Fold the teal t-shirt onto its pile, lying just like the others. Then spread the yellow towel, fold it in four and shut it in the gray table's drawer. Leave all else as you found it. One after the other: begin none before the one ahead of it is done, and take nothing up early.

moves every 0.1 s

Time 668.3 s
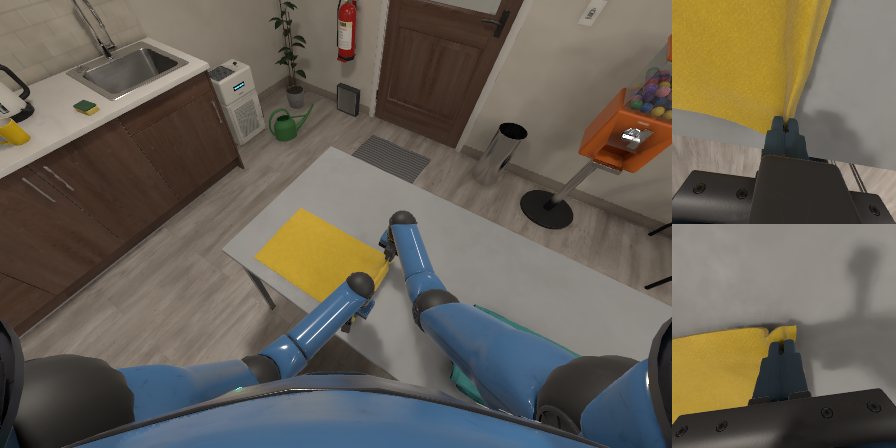C556 R550729366499600500582501443003e552642290 L516729316500600500582500443004e460652261 E500556

R504510497 L505510497
R503510497 L504510498
R503510497 L503510498
R503510497 L503510498
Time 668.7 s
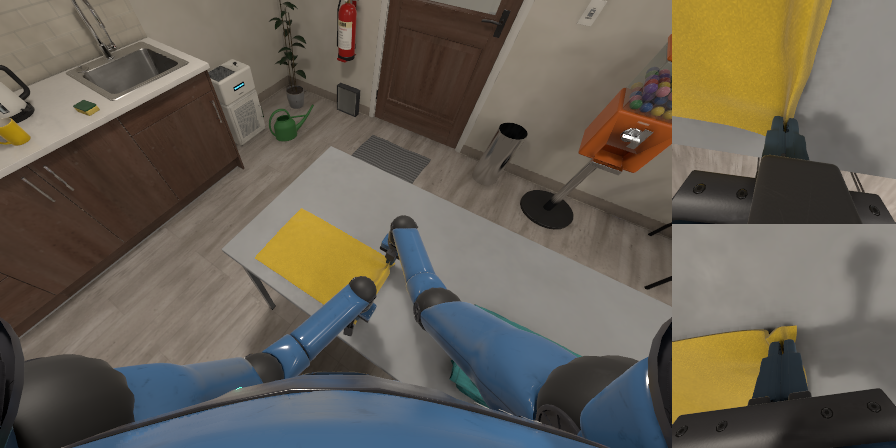C556 R552734364499600500582501443003e553642291 L517734315500600500582500443004e462651262 E500556

R503510498 L503510498
R503510498 L503509498
R502509498 L502508498
R501506499 L502506499
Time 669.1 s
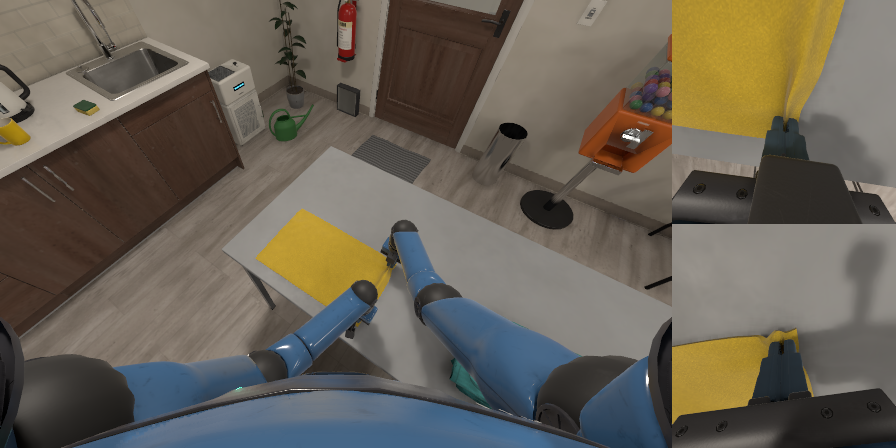C556 R553738364499600500582501443003e553641293 L518738314500600500582500443004e464651263 E500556

R501505499 L501505499
hold
hold
hold
hold
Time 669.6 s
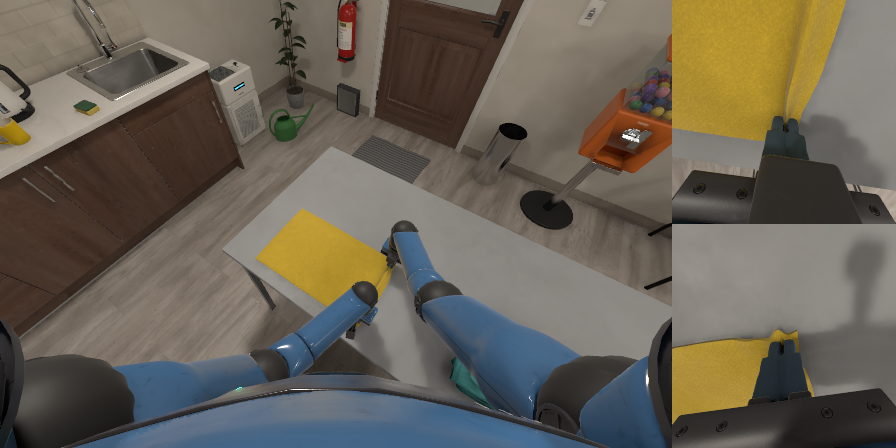C556 R553739364500600500582501443003e553640295 L519739314500600500582500443004e464651264 E500556

R502503498499500500510 L501502499500501500510
R503504497 L503502498
R504504496 L503502497499500500500
R504503496500500499517 L502502498499500500512
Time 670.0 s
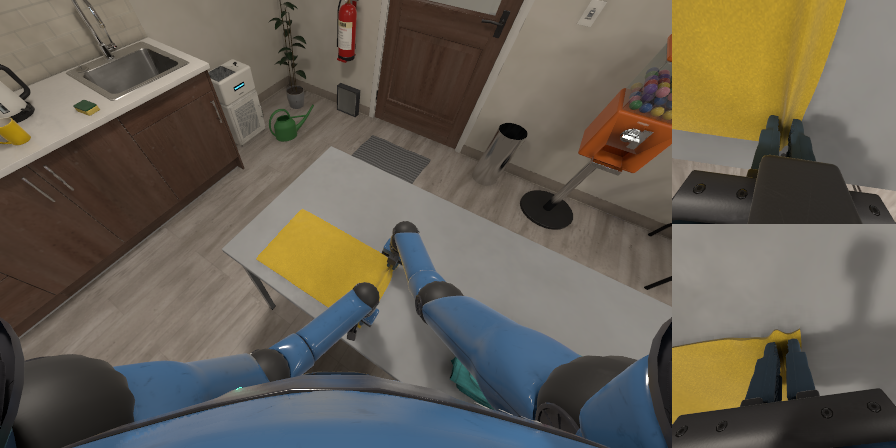C556 R555739363500600500582500443019e554640294 L520740313500600500582500443020e465651264 E500556

R504502497 L503500499
R503500498500500500508 L503499498500500500507
R502500498 L503500497
R502500498500500500507 L503500497500500500507
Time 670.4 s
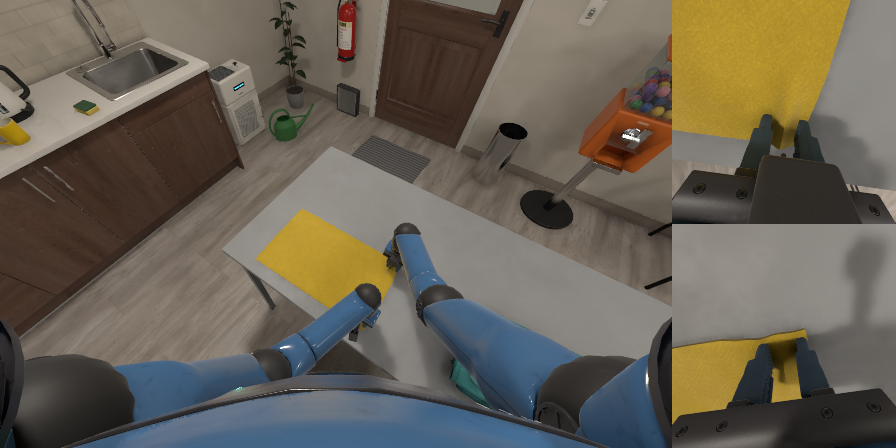C556 R556740362500600500582500443034e554641293 L521739312500600500582500443034e465651264 E500556

R503500498 L503500498
R503500498500500500507 L503500499500500500507
R503500498 L502500498
R503500498 L502500498
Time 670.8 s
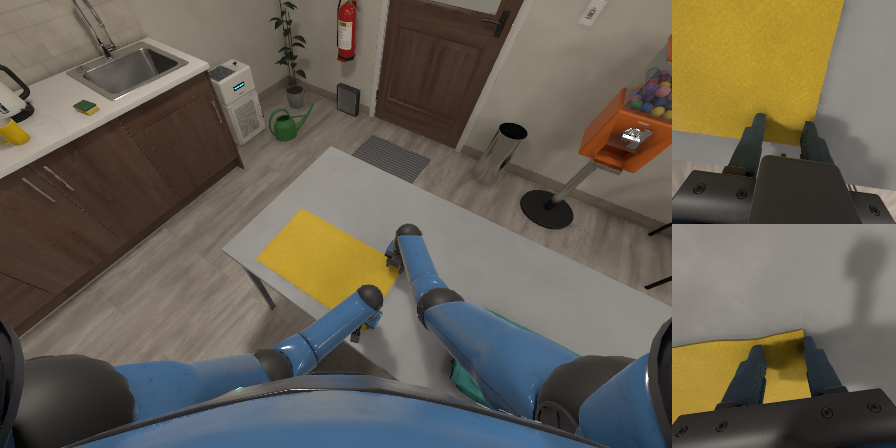C556 R557740361500600500582500443042e554642291 L522739311500600500582500443042e466650263 E500556

hold
hold
hold
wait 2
L501501500
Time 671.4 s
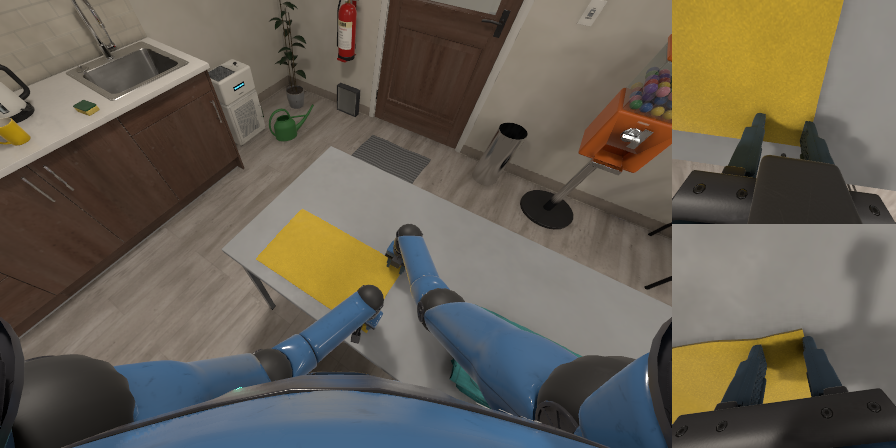C556 R557740361500600500582500443042e555642291 L522740311500600500582500443042e466650263 E500556

R500501500
L500500500
R500500500
hold
R500500500 L500500500
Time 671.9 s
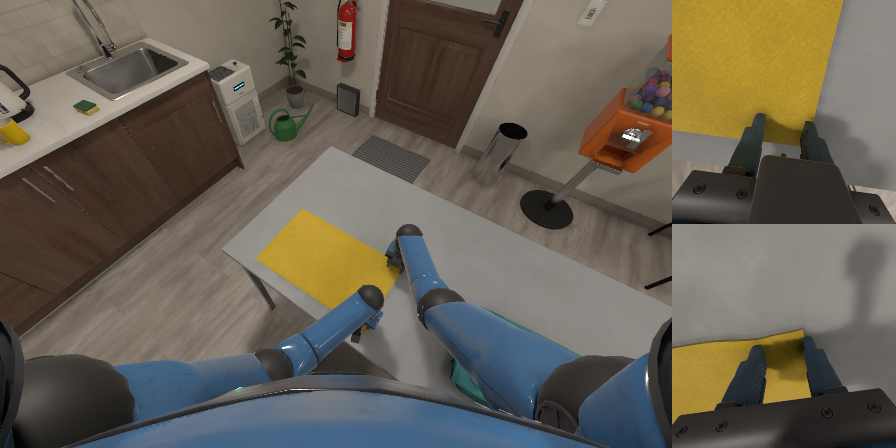C556 R557740361500600500582500443042e555642291 L523740311500600500582500443042e466650264 E500556

R500497500 L500497500
R500494500 L500494500
R500491500 L500491500
R501488499 L500488499
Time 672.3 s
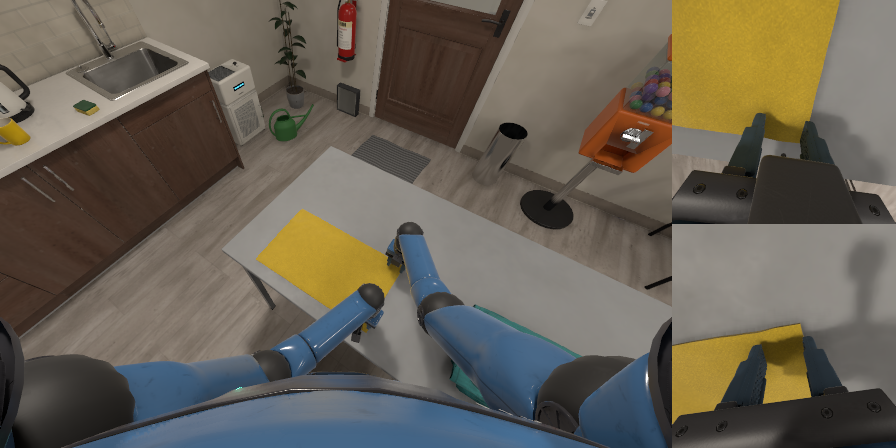C556 R557737361500600500582500443042e555643289 L523736311500600500582500443042e465651263 E500556

R501485499 L501485499
R500483499 L501483499
R500483499 L501483500
R501484499 L501484500
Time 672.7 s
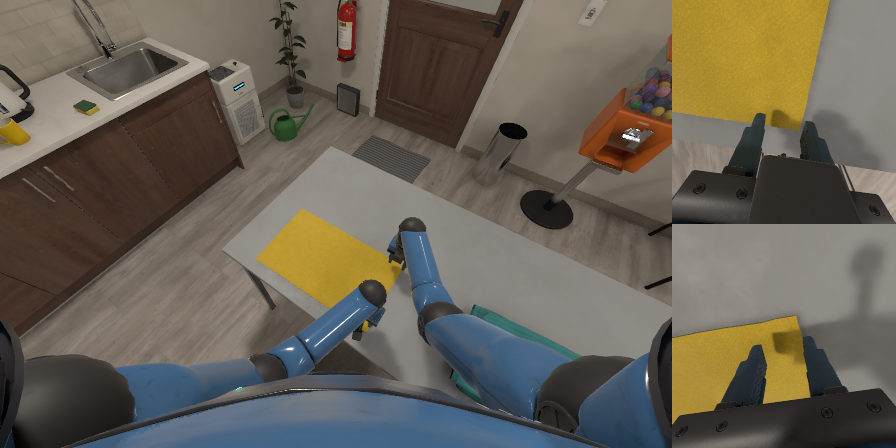C556 R557729361500600500582500443042e555645285 L523729311500600500582500443042e464651261 E500556

R501485500 L500485499
R500487499 L500487499
R500489500 L501490500
R500492500 L501492500
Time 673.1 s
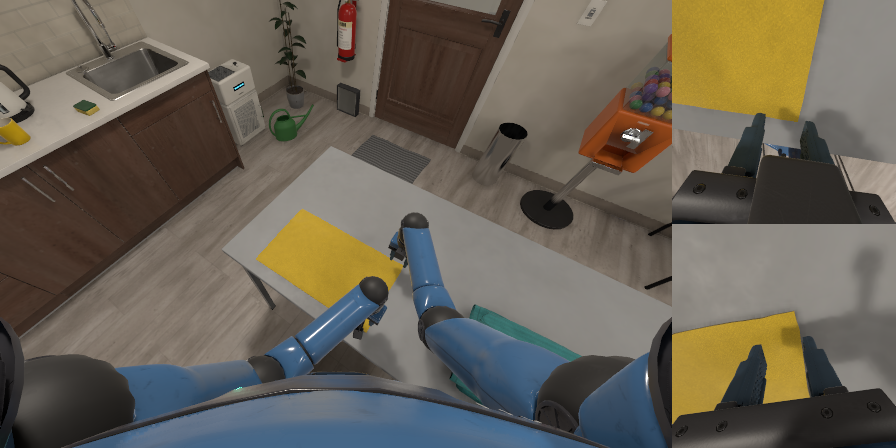C556 R558724361500600500582500443042e555646283 L523724311500600500582500442042e463652261 E500556

hold
hold
hold
hold
R500497502500502500500 L495497504500501500500
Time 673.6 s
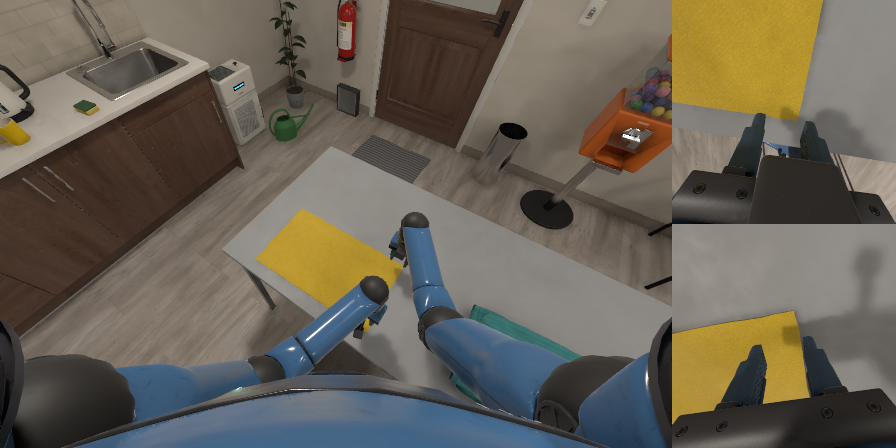C556 R558723360500600500582500443042e555646282 L523723311500600500582500442042e463652260 E500556

R500494504500504500500 L490494510501503500500
R499491506501505500500 L485492515501505500500
R499490507501506501500 L480490519501507500500
R499488508501508501500 L476488523501508501500
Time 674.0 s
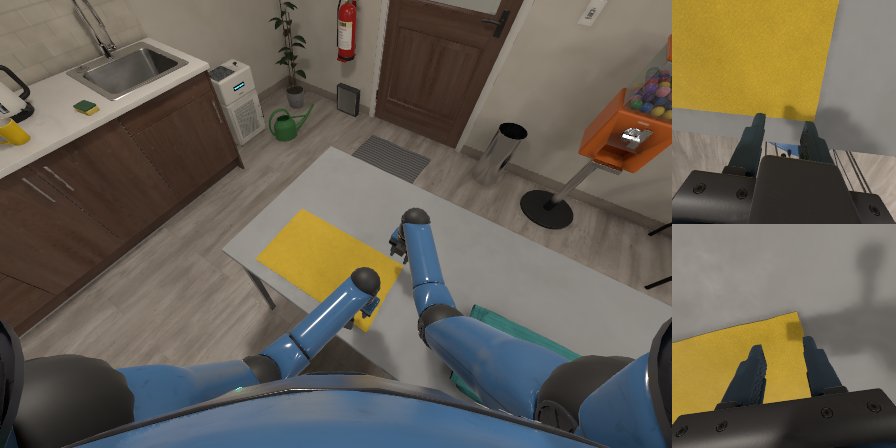C556 R557720363499600501577501437042e555646284 L517720317500600501577501437042e460652261 E500556

R499487509501509501497 L474487526501509501497
R499486509501509500500 L474486526501509501500
R500486510501510500500 L474486526502509501500
R499486510501510501500 L474486526502510501500
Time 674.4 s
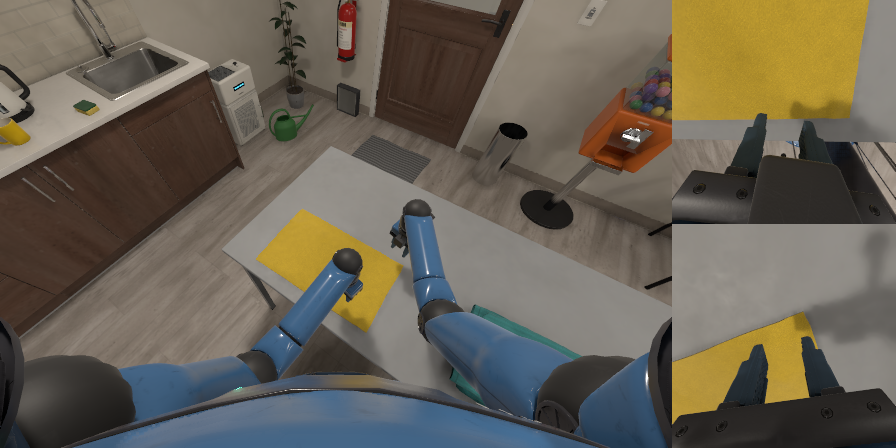C556 R557714367499600503567503426039e555645286 L505714329499600503568503426039e458652263 E500556

R499486509501509501500 L474486526501510501500
R500486509502509500500 L474486526501509501500
R500486510502509500500 L474486526502509501500
R499486509501509501500 L474486526502509501500
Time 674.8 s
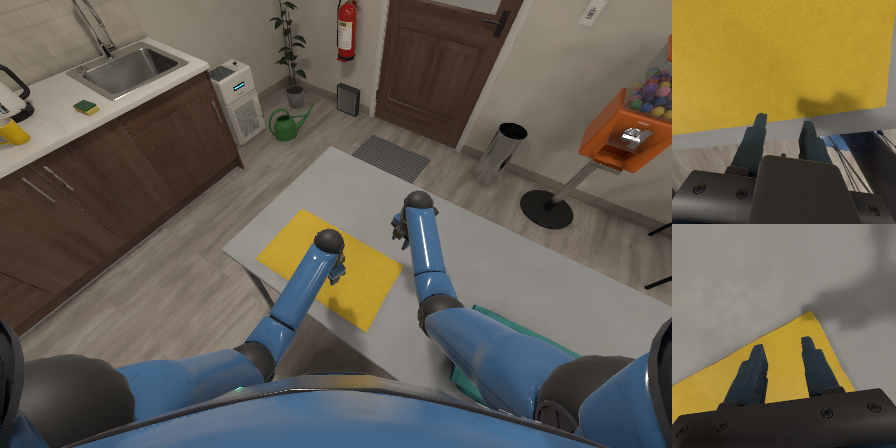C556 R557708371499600506556505417039e555643288 L494708341499600505556505417039e457651267 E500556

R499486509501509501497 L474486526501509501500
R499486510501509501500 L474486526501509501500
R499486510501509501500 L474487526502509501497
R499486509501509500500 L474486526502509501500
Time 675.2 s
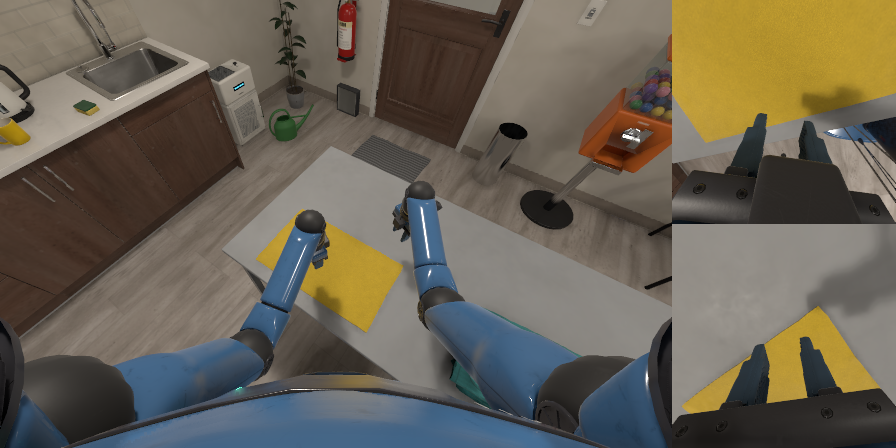C556 R557701376498600507544508410036e555642291 L482702353499600507543507410039e455650274 E500556

R499487509501509500500 L474486526502509502500
R500486510501510501500 L474486526501509501500
R500486510501510501500 L474486525501509501500
R500486509502509501500 L474486526502509501500
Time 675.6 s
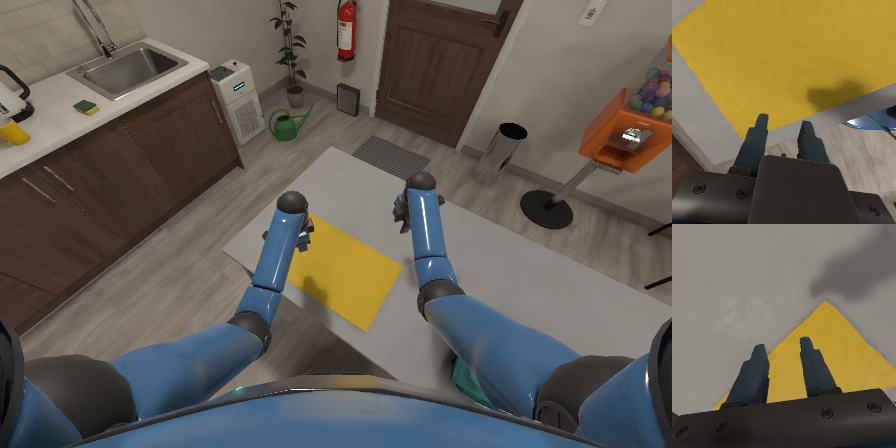C556 R556695380498600509530509405036e555640295 L471695364499600509530509405036e454647282 E500556

R499486509502509501500 L474486527502509501500
R499486509501509500500 L474486526501509501500
R499486510501509500497 L474486525501509501497
R500487509501509501500 L474486526502509501500
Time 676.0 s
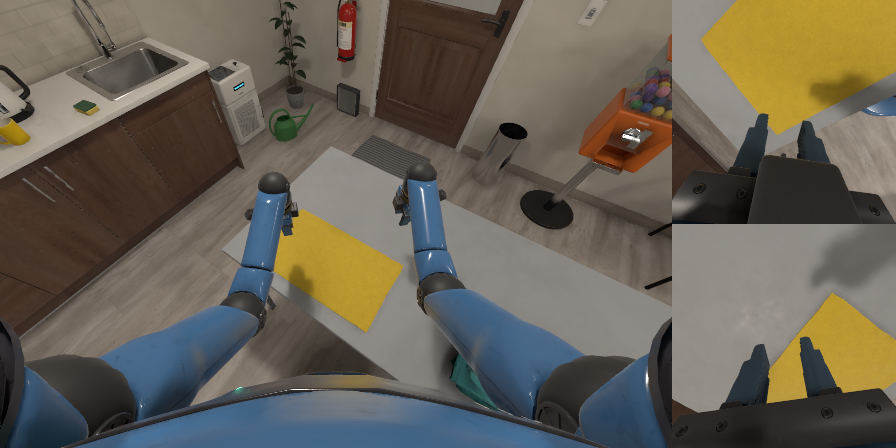C556 R556689384499599512516512402036e554638298 L459689376499599511516511402036e450642291 E500556

R500486509501509501500 L475486526502509501500
R499487509501508500500 L477487523501508501500
R499489507501507500500 L479488521501507501500
R500491506501506501500 L483491516501506500500
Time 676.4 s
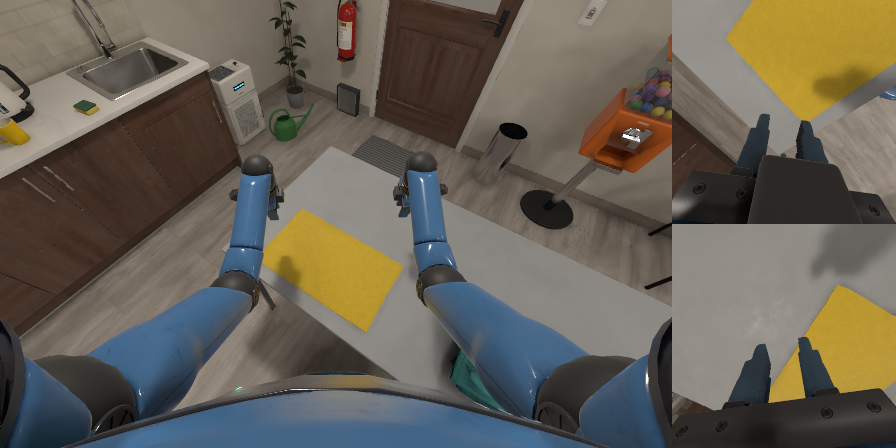C556 R556684388500599513503513401033e554635301 L449684387499599513503513401033e447637300 E500556

R500493504501504501500 L489493511501504500500
R500497501500502500500 L494496506501502500500
R500499500
hold
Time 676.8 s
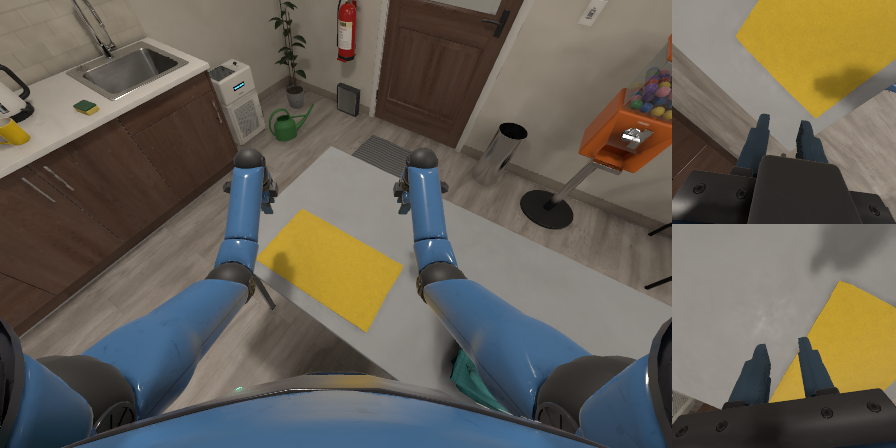C556 R556682389500599514499514401033e554634302 L445682390500599514499514401033e445635303 E500556

hold
hold
B500501500
B500505496
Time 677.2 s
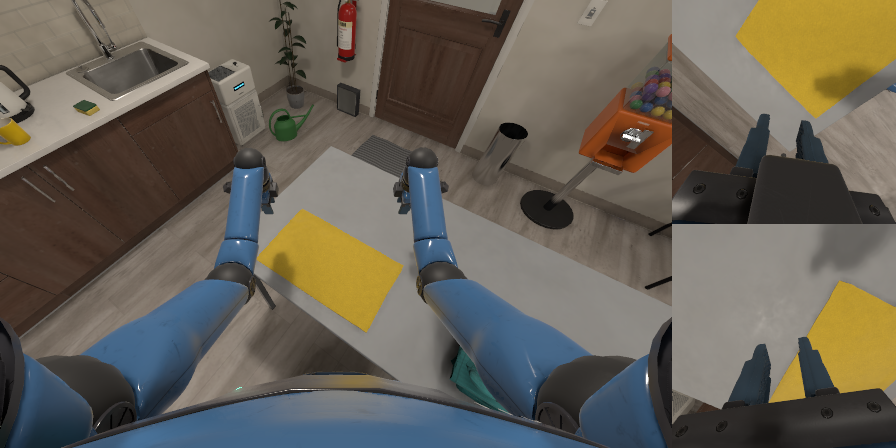C556 R556682389500599514499514401033e554634302 L445682390500599514499514401033e445635303 E500556

B501513488
B501523478
L498500500500500500500 B502532470
B502539463
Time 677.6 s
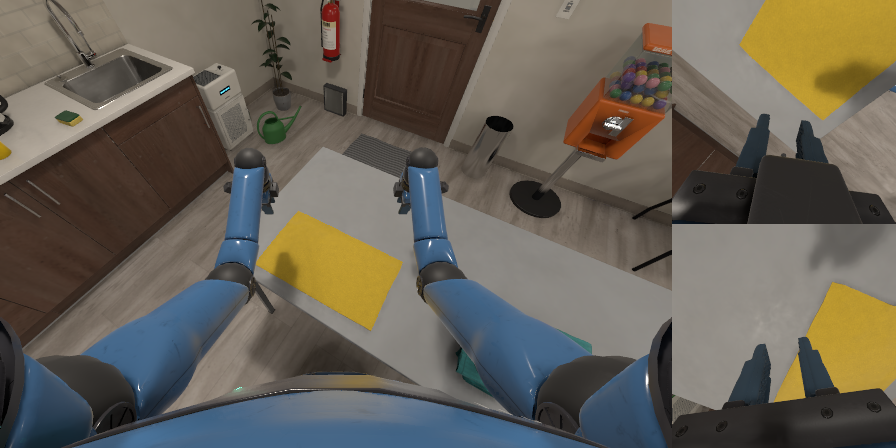C556 R555682390500599514499514401033e554634303 L445682390500599514499514401033e445635302 E500556

B503545457
B504551451
B505556447
B505559443
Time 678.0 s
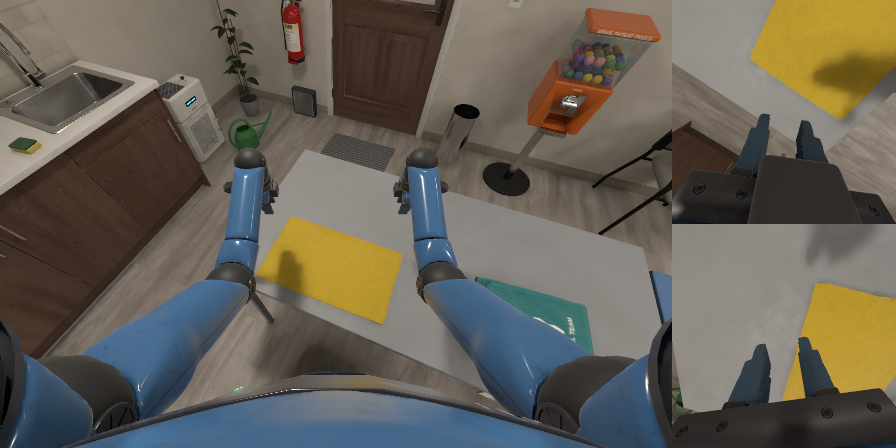C556 R556682390500599514499514401033e555634304 L445682391500599514499514401033e447635302 E500556

L499501500 B505560442
B505560441
B505559443
B505556445
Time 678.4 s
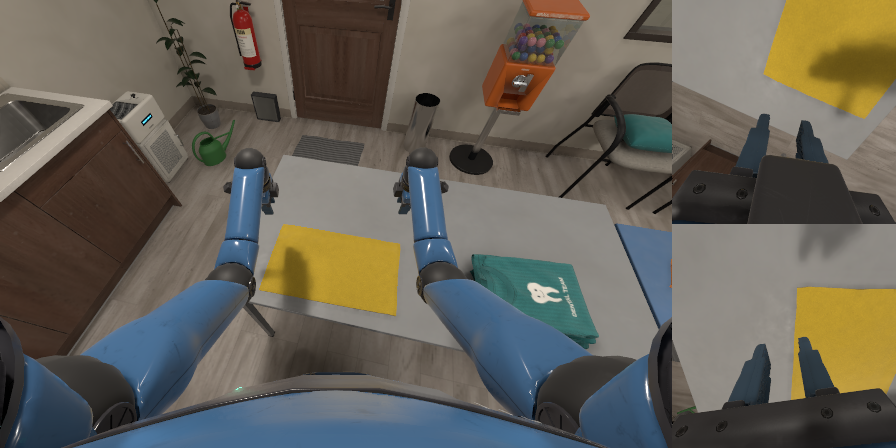C556 R556682390500599514499514401033e556634303 L446682390500599514499514401033e448635302 E500556

B504553449
B503548453
B503542459
B503534467
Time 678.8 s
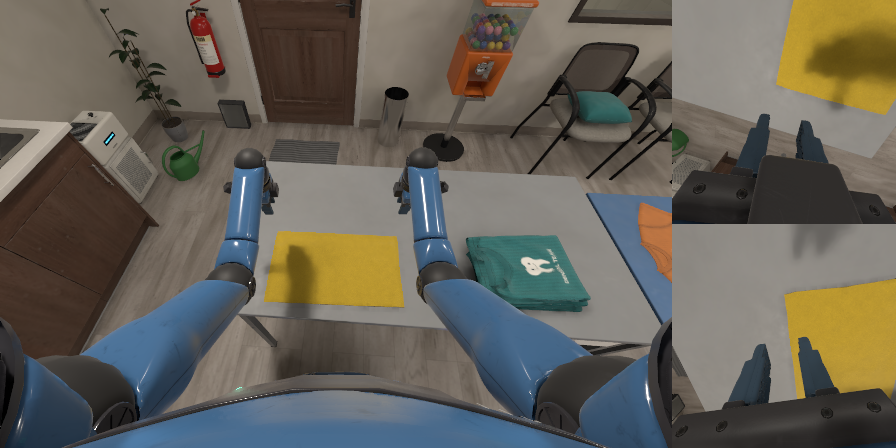C556 R556682390500599514499514401033e556634303 L446682390500599514499514401033e447635302 E500556

B502526475
B500518482
B500509491
hold
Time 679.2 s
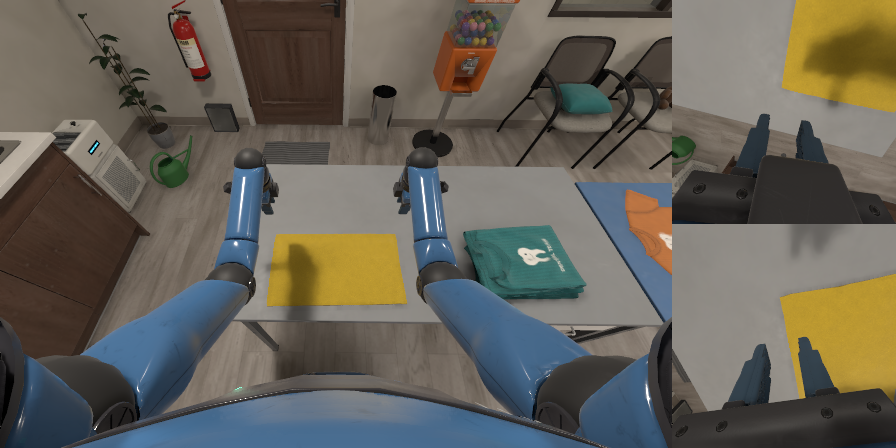C556 R556682389500599514499514401033e555634302 L446682390500599514499514401033e446635302 E500556

hold
hold
hold
hold
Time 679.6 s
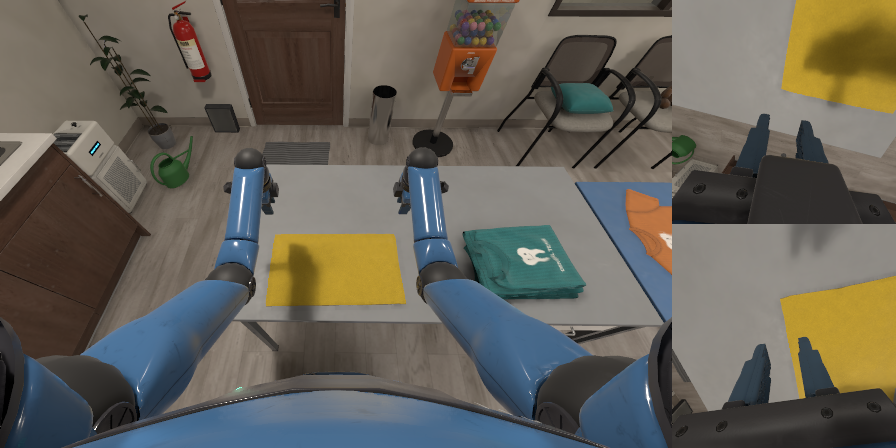C556 R556682389500599514499514401033e554634302 L445682390500599514499514401033e445635303 E500556

hold
R499501500 L499501500
R501506500e500506500 L501505500e500506500
R501512499e500513500 L501511500e500513500
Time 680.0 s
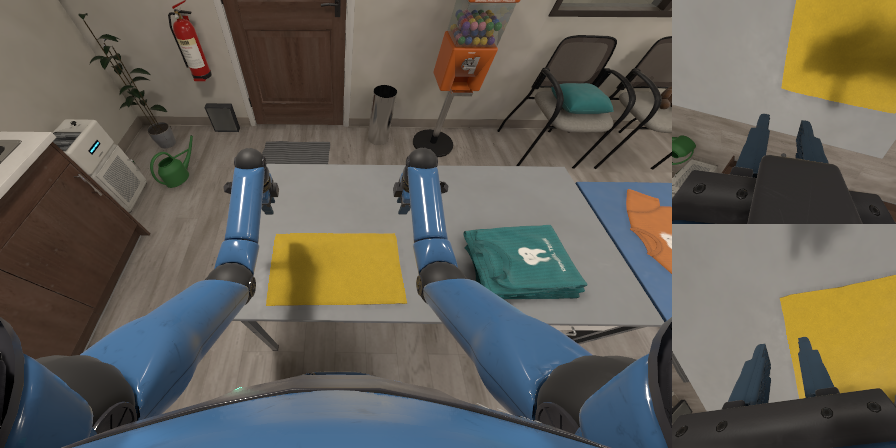C556 R556682390500599514499514401033e555633302 L446682390500599514499514401033e446634303 E500556

R501517499e500518500 L501517499e500518500
R500521500e500519500 L500522500e500520499
R499525500e500520500 L500525500e500521499
R499523500e500520500 L499523500e500520500
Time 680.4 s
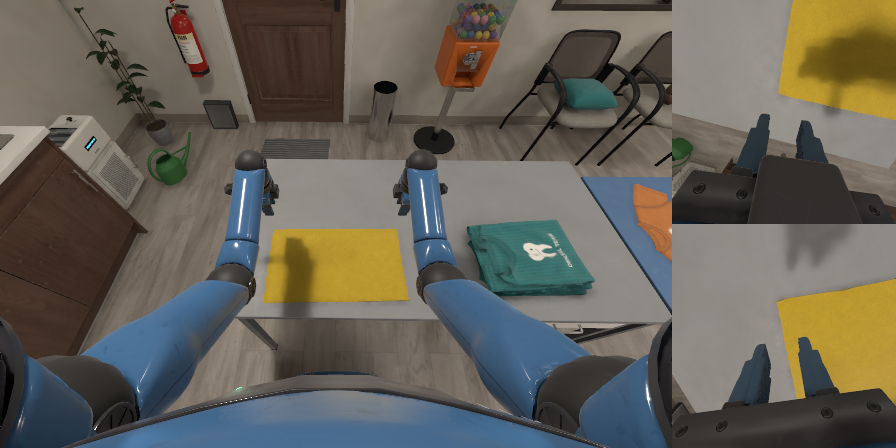C556 R556684389500599514499514401033e554633302 L446684390500599514499514401033e445634302 E500556

R500519500e500520500 L500519500e500520500
R501519500e500520500 L500519500e500520500
R501519500e500520500 L500519500e500520500
R500519500e500520500 L500519500e500520500
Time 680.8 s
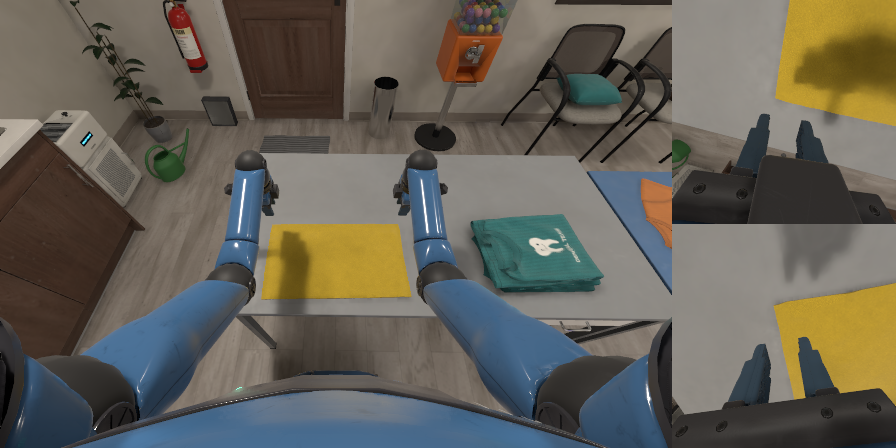C556 R556684390500599514499514401033e554633302 L445684390500599514499514401033e445634303 E500556

R500519500e500520500 L500519500e500520500
R499519499e500520500 L500520499e500520500
R500519499e500520500 L500519499e500520500
R500519500e500520500 L500518500e500520500
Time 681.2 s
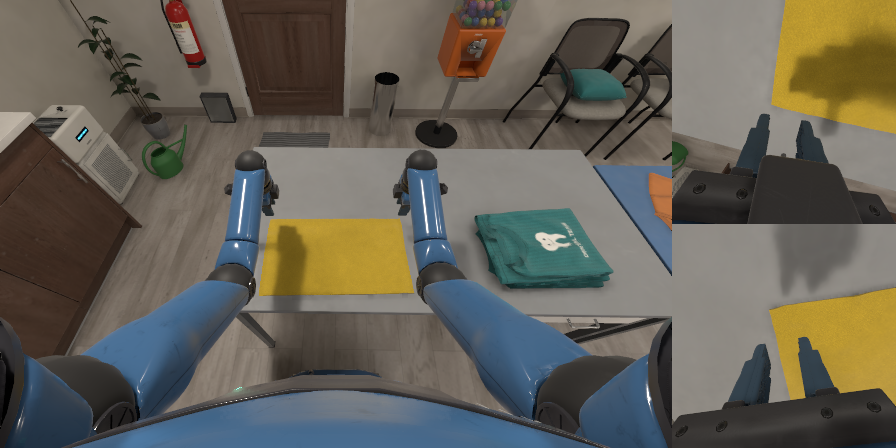C556 R556684389500599514499514401033e554633302 L446684390500599514499514401033e445634302 E500556

R500520500e500520500 L500519500e500520500
R500519500e500520500 L500519500e500520500
R500519500e500520500 L500520500e500520500
R500519500e500520500 L500519500e500520500
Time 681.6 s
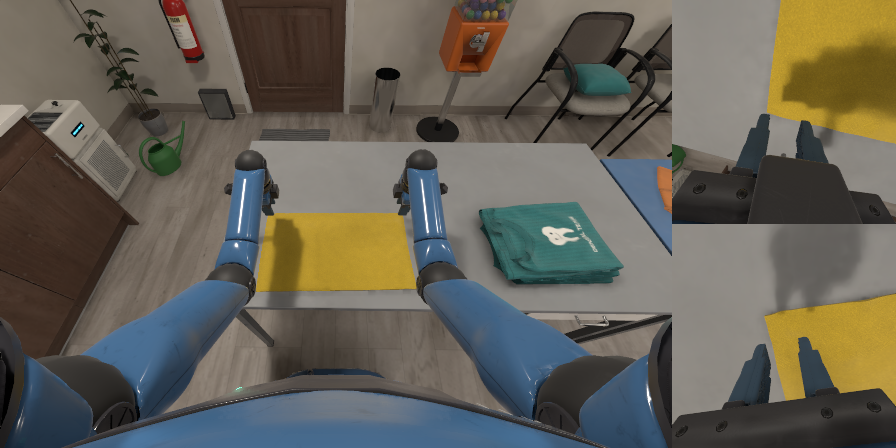C556 R556684390500599514499514401033e554633302 L445684390500599514499514401033e445634302 E500556

R500517499e500520500 L500517500e500520500
R500512499e500519500 L500512499e500519501
R500506500e500511501 L500506499e500511500
hold
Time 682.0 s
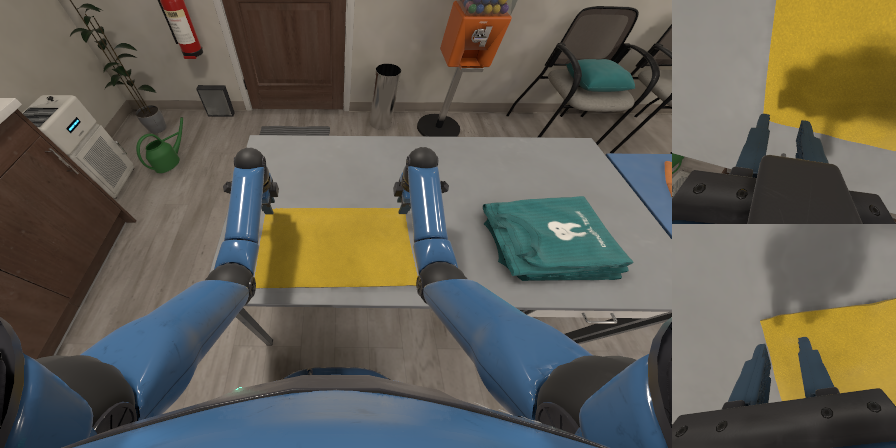C556 R556682389500599514499514401033e554634302 L445682390500599514499514401033e445635302 E500556

L500500500
hold
hold
hold
R500502501499500500500 L500502500499500500500
